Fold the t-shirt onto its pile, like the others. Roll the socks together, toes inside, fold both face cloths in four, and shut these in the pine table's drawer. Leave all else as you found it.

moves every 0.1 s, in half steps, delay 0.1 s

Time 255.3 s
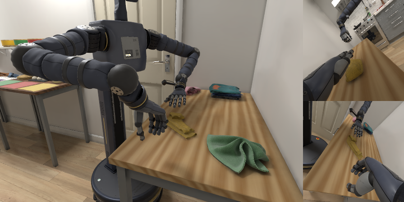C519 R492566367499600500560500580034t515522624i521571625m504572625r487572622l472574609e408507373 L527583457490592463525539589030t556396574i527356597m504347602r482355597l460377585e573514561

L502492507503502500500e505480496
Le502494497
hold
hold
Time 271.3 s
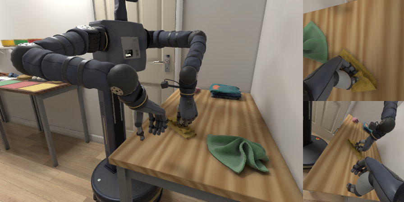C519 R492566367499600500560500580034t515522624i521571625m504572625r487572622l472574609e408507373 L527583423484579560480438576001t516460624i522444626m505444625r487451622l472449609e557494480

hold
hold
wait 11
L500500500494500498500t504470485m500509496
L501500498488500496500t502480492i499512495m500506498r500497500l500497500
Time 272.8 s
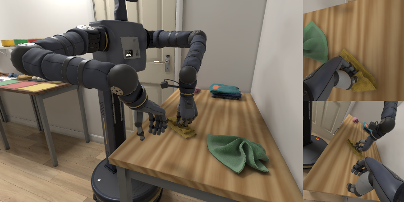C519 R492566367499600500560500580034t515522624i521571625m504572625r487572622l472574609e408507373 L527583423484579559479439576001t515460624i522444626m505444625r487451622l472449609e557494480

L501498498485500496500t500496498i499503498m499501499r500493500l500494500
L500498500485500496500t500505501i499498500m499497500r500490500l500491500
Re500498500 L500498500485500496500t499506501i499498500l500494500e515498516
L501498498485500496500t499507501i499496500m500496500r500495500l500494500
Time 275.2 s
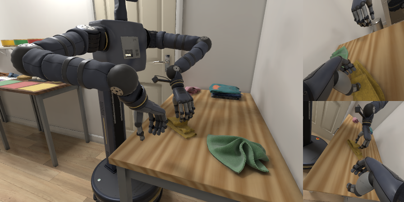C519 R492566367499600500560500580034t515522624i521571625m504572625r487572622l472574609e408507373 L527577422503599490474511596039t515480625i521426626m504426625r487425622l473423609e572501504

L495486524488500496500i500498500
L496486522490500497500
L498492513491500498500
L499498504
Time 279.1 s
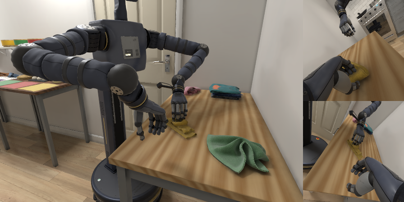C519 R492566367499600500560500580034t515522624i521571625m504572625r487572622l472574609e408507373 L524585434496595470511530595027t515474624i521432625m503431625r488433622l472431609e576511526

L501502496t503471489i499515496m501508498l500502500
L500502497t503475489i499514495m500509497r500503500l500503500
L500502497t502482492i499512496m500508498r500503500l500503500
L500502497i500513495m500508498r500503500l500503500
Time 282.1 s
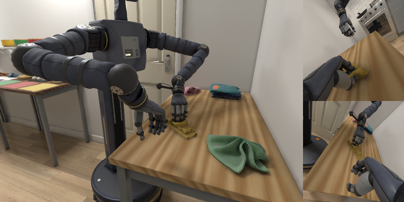C519 R492566367499600500560500580034t515522624i521571625m504572625r487572622l472574609e408507373 L523585431496595471511530595003t517457621i520438625m504439625r488444622l472443609e576510522

L500486490524496498500i500519493
L499484492524496498500r500501500l500501500
L502486491524494498500m500510496
L503488490526492499500t502475487i498519492
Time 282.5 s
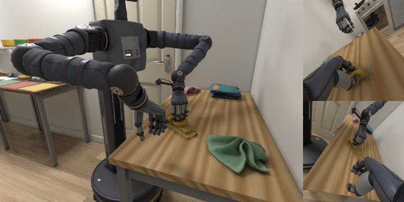C519 R492566367499600500560500580034t515522624i521571625m504572625r487572622l472574609e408507373 L523583429498599487509514599003t517457622i522439626m505439625r488444622l472443609e575497510

L501490488528492499500r500501499
L501490488528494499500e464434438
L501490488528494499500i499519493e467450451
L501490488528492499500r500501500e469468457
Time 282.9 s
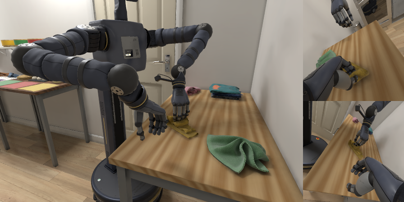C519 R492566367499600500560500580034t515522624i521571625m504572625r487572622l472574609e408507373 L524580428500600507503493600003t517458622i521439625m504440625r488445622l472444609e569482497

L504492488530488500500e471482461
L505494486533488502500m500510496l500501500e478500469
L504494485535488503500i499519492r500501500e483518473
L502496487533488502500t503473486e485530474
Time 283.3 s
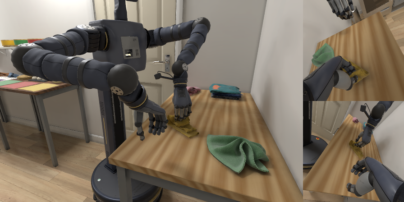C519 R492566367499600500560500580034t515522624i521571625m504572625r487572622l472574609e408507373 L525579426498596529496471596003t517458622i521440625m504441625r488446622l472444609e563478489

L502496487533488502500r500501500e483538473
L505496486532488504500e485548477
L507498488529488504500e484546478
L506502489525490503500e477532473
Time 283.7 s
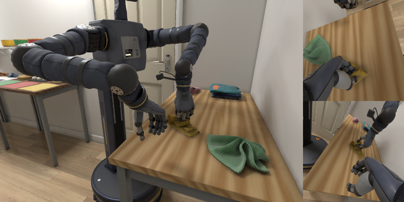C519 R492566367499600500560500580034t515522624i521571625m504572625r487572622l472574609e408507373 L525577423492585552489448584003t516458622i520440625m503441625r488446622l472445609e559487483

L507502488523490502500t503473486e473526473
L505500486524490505500e473538475
L507502488524490505500e471542476
L504502491520492503500i500519493e471534479
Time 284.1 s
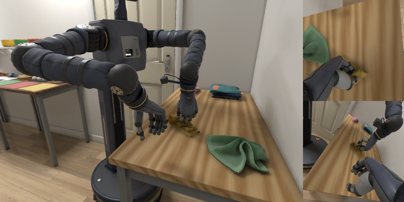C519 R492566367499600500560500580034t515522624i521571625m504572625r487572622l472574609e408507373 L526577421485573566485432572003t516459622i520440625m503442625r488446622l472445609e554495478

L504500495e484520485
L500500500503498500500
Lt503472486m501509496r500501500
Ll500501500
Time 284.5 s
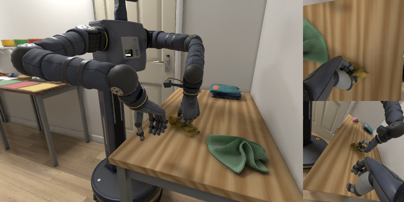C519 R492566367499600500560500580034t515522624i521571625m504572625r487572622l472574609e408507373 L527577420481567572483425564003t516459623i521441625m503442625r488446622l472445609e550499475

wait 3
Lm501510496
Li498519492
Lt503471485
L502500497500498500500
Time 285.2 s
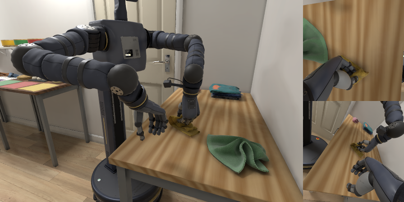C519 R492566367499600500560500580034t515522624i521571625m504572625r487572622l472574609e408507373 L527577420481567572483426564003t516459623i521441626m504442625r488447622l472446609e550499475

L506500492502494501500
L507500490502492501500e494516498
L507502488500492500500e494518501
L508502486500490500500e493516500
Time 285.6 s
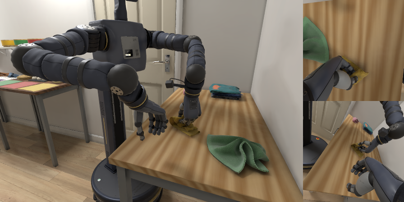C519 R492566367499600500560500580034t515522624i521571625m504572625r487572622l472574609e408507373 L528577419478566572481425563002t515459623i518441625m504442625r488447622l472446609e550501474

L507500488502490501500e491514496
L508500489500492500500e494512498
L508502489497492498500e497510498
L507504490495492496500e500510503
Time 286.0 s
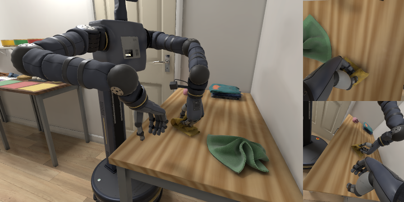C519 R492566367499600500560500580034t515522624i521571625m504572625r487572622l472574609e408507373 L529577416473566570477425562002t515459623i518441625m504442625r488447622l472446609e548504473

L506504492494492498500e503510502
L508504493494492498500e505512504
L507504490495492496500e502510507
L506506492494494495500e505510506
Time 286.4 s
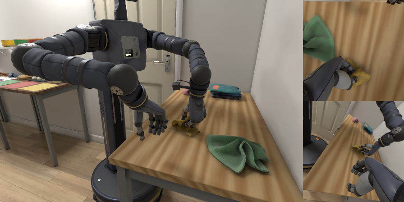C519 R492566367499600500560500580034t515522624i521571625m504572625r487572622l472574609e408507373 L531578413470569566472428563002t515459623i518441625m504442625r488447622l472446609e549507474

L505508494489494494500e513508512
L504508495486494495500e519508519
L505508496485496494500e521508523
L502506497488496493500e515508516
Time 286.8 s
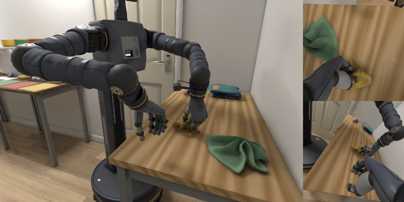C519 R492566367499600500560500580034t515522624i521571625m504572625r487572622l472574609e408507373 L532580411470575559466434567002t515459623i518441625m504442625r488447622l472446609e551508477

L501504498
hold
Li502520492r500501500
hold
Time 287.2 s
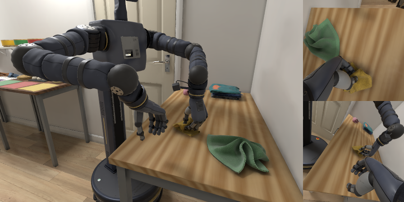C519 R492566367499600500560500580034t515522624i521571625m504572625r487572622l472574609e408507373 L533581411471579554463439570002t515459623i518441625m504442625r488447622l472446609e553510479

hold
hold
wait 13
L501500498492500497500t503474487i500518493m501509496
L502498497488500493500t502478490i500516494m501508497
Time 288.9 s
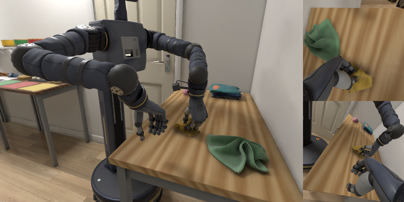C519 R492566367499600500560500580034t515522624i521571625m504572625r487572622l472574609e408507373 L532581411471579554463439570002t516459623i520441626m504442625r488448622l472446609e553510479

L504498498486500492500t501484494i500513496m500506498r500499500l500499500
L502498497486500492500t500498499i501505498m500501499r500494500l500494500
L502500497486500492500t499507501i501500499m500498499r500493499
L501500496486500492500t499508501i501499499r500493500l500493500
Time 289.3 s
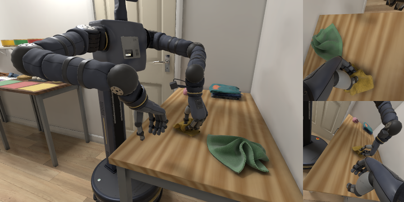C519 R492566367499600500560500580034t515522624i521571625m504572625r487572622l472574609e408507373 L533581409476586545459449576005t516460623i521441626m504441626r488445622l472443609e556509482

L501498498483500493500t499509501i500497500m500497500r500494500l500494500
L501498498482500491500t500508500i500495500m500496500r500495500l500494500
L501498498482500491500t500504500i500497500m500497500
L501498498484500491500t500502500i500497500m500497500r500497500l500497500
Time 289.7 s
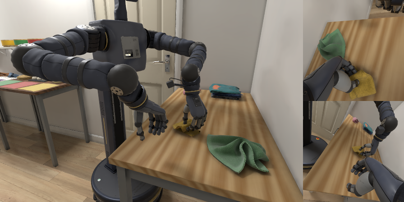C519 R492566367499600500560500580034t515522624i521571625m504572625r487572622l472574609e408507373 L534581408482593533456462582018t515470624i521437625m504437625r488437622l472435609e560508486

L501498498484500491500
L501500498482500491500t500502500i500497500m500497500r500497500l500497500
L501500498482500491500
L501500498483500490500t500503500i500497500m500497500r500496500l500497500
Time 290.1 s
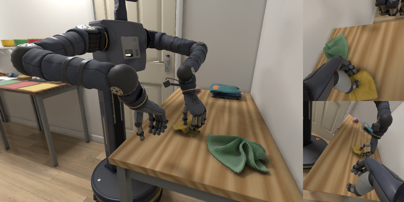C519 R492566367499600500560500580034t515522624i521571625m504572625r487572622l472574609e408507373 L534581407489597521454476586023t515472624i521435625m504434625r487434622l472432609e562508490

L501500498483500490500
L501500498483500493500t500503500i500497500m500497500r500497500l500497500e507500510
L501500498483500493500r500498500
L500498500483500490500t500503500i500496500m500497500r500497500l501496500
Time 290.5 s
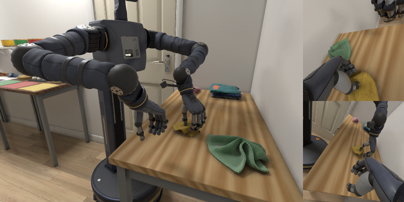C519 R492566367499600500560500580034t515522624i521571625m504572625r487572622l472574609e408507373 L535581406496600508453491588029t515475624i521432625m504431625r487431622l472429609e564509492

L499492502486502492500
L499484504489504494500t500504500i500496500m500497500r500497500l500496500
L498480506489504494500
L497480508489504494500t500504500i500497500m500496500r500497500l500497500
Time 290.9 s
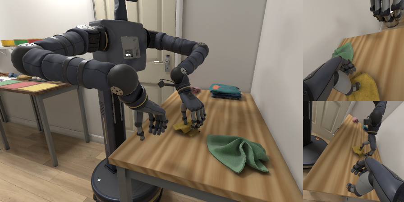C519 R492566367499600500560500580034t515522624i521571625m504572625r487572622l472574609e408507373 L535579406501600497455503589036t514478624i521427625m504428625r487427622l473425609e566509495

L493480517488506496500
L490480527486508495500t501503500i500497500m500496500r500496500l500497500
L488480533486510495500m500498500
L488480533488510493500t500503500i500497500m500497500r500496500l500497500e516496532
